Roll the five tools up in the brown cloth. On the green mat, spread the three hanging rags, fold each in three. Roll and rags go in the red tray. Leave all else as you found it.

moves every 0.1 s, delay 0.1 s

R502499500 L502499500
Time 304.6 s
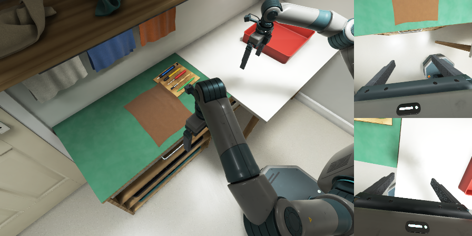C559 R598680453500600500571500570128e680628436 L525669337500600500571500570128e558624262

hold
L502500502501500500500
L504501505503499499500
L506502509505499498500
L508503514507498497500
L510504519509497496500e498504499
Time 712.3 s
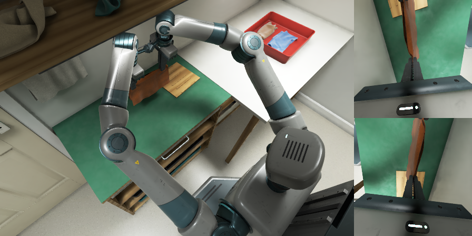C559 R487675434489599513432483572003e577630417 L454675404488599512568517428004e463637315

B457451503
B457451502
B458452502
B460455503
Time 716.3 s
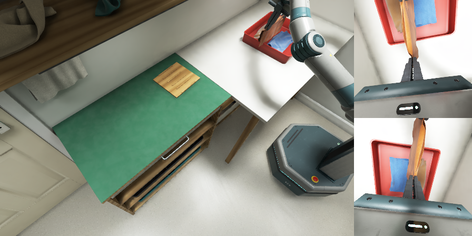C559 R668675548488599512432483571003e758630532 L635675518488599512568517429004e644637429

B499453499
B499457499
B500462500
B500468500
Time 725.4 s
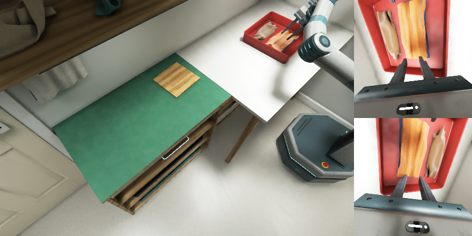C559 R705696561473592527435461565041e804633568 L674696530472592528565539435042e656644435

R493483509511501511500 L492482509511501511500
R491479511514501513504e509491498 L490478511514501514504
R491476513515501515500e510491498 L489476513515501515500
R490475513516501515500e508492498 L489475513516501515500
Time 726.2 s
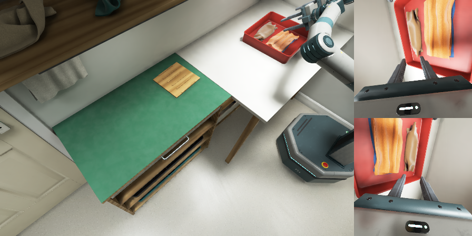C559 R699683569449567554454425548050e810629567 L666683538448566554546575452050e656641431

R489486511516500515500 L489487511516501515500e497507499
R489489510516500515500 L489490510516500515500
R489491509516500516500 L490491510516500515500
R490493509516500516500 L490492510516500515500
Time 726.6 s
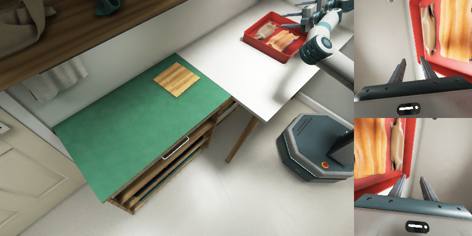C559 R695679574439545565469411533050e809631568 L662679542438545565531589468050e654643430

R489494509516500515500e487519506 L490494510516500515500
R489494509516500515500e485520505 L489494509516500515500
R489494509516500515500e485522506 L490495509516500515500
R490494509516499515500e485525506 L490494509516500515500
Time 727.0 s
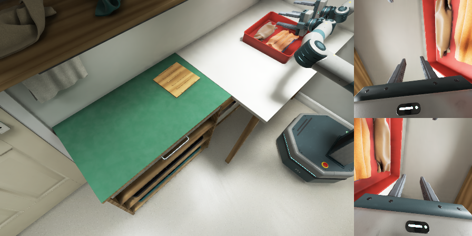C559 R691677577433521571486402515050e806637570 L658677546432520571514598485050e653649431

R490494508517499515500e483526505 L491495509516500516500
R492495507515500514500e483525504 L492495508515500514500
R493496505512500512500e485521503 L493496506513500512500
R496496503509500509500 L496496503509501508500
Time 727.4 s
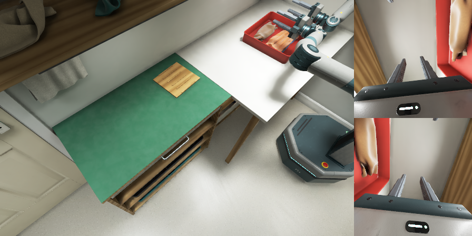C559 R687675580431496573503400497050e801644572 L654675549431496572497600503050e652657434

L499497501
R500498500
hold
hold
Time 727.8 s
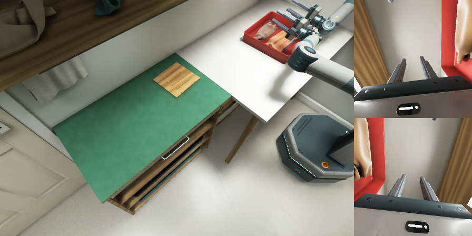C559 R686675581432487572508401491050e798648572 L654675550432488572492599509050e651660435

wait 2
B500502500
B500506500
B500513500
B501521500
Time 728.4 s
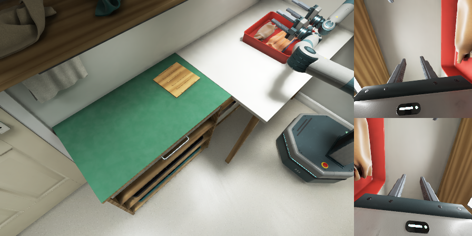C559 R686675581432488572509401491050e797648572 L653675549432488572492599509050e650660435

B501528501
B500535501
B500541501
B501546500
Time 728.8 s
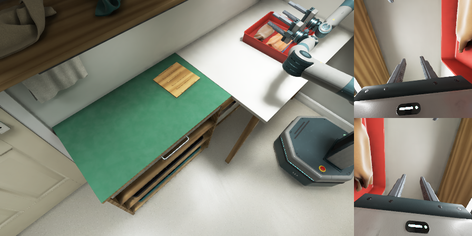C559 R676675572432488572508401491050e788648564 L644675541432488572492599509050e642660426

B501551501
B501556501
B501561501
B502564501
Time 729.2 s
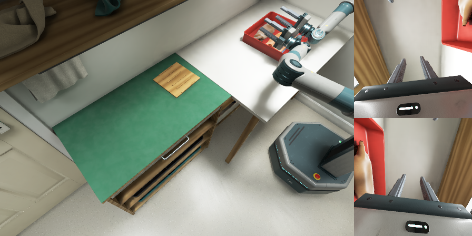C559 R660675557432488572508401491050e772648549 L627675526432488572492599509050e625660411

B502567501
B501569501
B501570501
R501498498 B501571501
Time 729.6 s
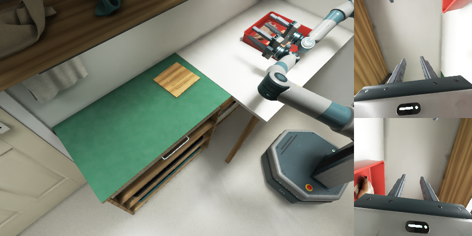C559 R638675537431488572508401491050e750648529 L605675505431488572492599509050e604660390

B501571501
B501570501
B501568502
B501566502
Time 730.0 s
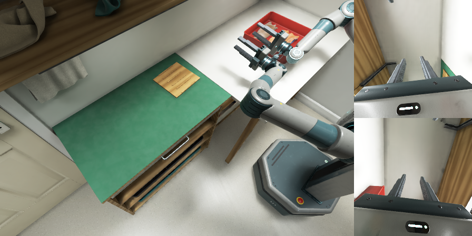C559 R614675514431488571508401491050e726648507 L582675483431488572492599509050e581660369

B502563501
B502560501
B501556501
B500551501
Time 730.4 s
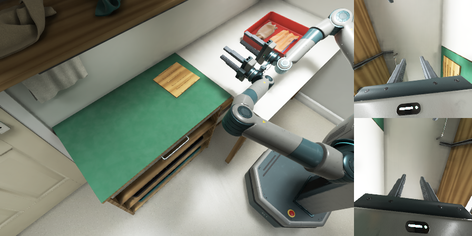C559 R593675495431488571508401491050e705648488 L561675463431488571492599509050e560660349

B501545500
B501540500
B501534501
B500527501
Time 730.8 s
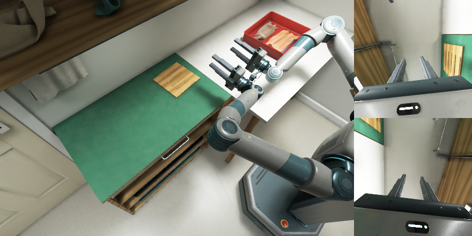C559 R578675480431488571508401491050e690648474 L546675449431488571492599509050e545660334

B500519500
B500512500
B500506500
B501504500
